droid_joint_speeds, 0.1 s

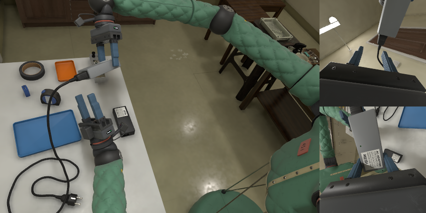R joints 93 23 -82 68 138 -93 161, 868 15 285, -49 57 -66, 74 -13 -66, 58. L joints 98 49 -119 109 -73 -75 46, 850 181 287, 60 -35 72, 74 -11 -67, 54. Torso joints 563. Camera 575 554 872, 10 -62 -78, -90 -39 19

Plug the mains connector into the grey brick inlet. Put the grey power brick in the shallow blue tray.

[0.08, -0.27, -0.14, -0.23, -0.40, 0.14, -0.05, 0.57, 0.00, 0.00, 0.00, -0.01, 0.00, 0.00, 0.01, 0.51, 0.000]
